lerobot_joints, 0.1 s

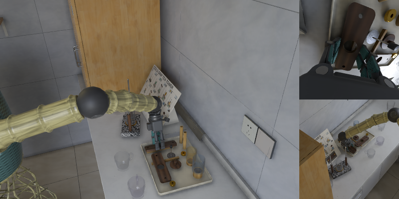R joints 109 15 43 76 110 72 54, 874 -140 814, -3 -32 -95, -7 -94 32, 55. Torso joints 592. Camera 519 -1140 1775, 26 81 -53, 94 -33 -4
{"j1.pos": 108.9, "j2.pos": 14.6, "j3.pos": 42.7, "j4.pos": 76.5, "j5.pos": 109.8, "j6.pos": 71.6, "j7.pos": 54.1, "grip.pos": 49, "t1.pos": 591.5}

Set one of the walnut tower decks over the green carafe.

{"j1.pos": 109.4, "j2.pos": 14.7, "j3.pos": 42.8, "j4.pos": 76.6, "j5.pos": 110.0, "j6.pos": 72.1, "j7.pos": 54.0, "grip.pos": 42, "t1.pos": 591.6}
